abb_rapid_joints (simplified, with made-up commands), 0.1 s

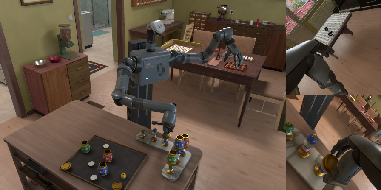R joints 54 46 -49 82 106 -97 -95, 538 -159 101, 0 1 -100, -74 67 0, 59, tips 16 9 124, 27 84 125, 6 84 125, -13 40 67. L joints 0 77 47 120 86 -103 21, 423 462 444, 0 0 -100, -100 0 0, 96, tips 17 13 122, 29 -106 123, 6 -107 125, -18 -107 121. Torso joints 673. Camera 1441 -857 1020, -76 43 -49, 49 87 2
T_ROB_R: MoveAbsJ [53.8,45.8,-49.0,81.8,105.7,-97.4,-95.1], v10, fine, tool0;
T_ROB_R: g_MoveTo 59.0;
T_ROB_R: Set_thumb [16.4,8.9,123.6];
T_ROB_R: Set_index [27.0,84.4,124.5];
T_ROB_R: Set_middle [5.6,84.4,124.8];
T_ROB_R: Set_ring [-13.1,40.3,66.5];
T_ROB_L: MoveAbsJ [-0.2,76.9,47.4,120.0,85.5,-103.3,20.5], v10, fine, tool0;
T_ROB_L: g_MoveTo 96.0;
T_ROB_L: Set_thumb [16.8,12.6,122.0];
T_ROB_L: Set_index [29.1,-106.0,123.5];
T_ROB_L: Set_middle [5.6,-106.9,124.6];
T_ROB_L: Set_ring [-18.0,-107.0,121.0];
Set_torso [672.7];

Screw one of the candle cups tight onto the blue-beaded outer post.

T_ROB_R: MoveAbsJ [55.4,44.0,-50.2,79.8,105.1,-101.2,-99.6], v80, fine, tool0;
T_ROB_R: Set_thumb [16.5,9.0,123.6];
T_ROB_R: Set_index [26.7,84.4,124.5];
T_ROB_R: Set_middle [5.6,84.3,124.8];
T_ROB_R: Set_ring [-13.2,40.3,66.6];
T_ROB_L: MoveAbsJ [-0.1,76.9,47.4,120.0,85.6,-103.4,20.6], v10, fine, tool0;
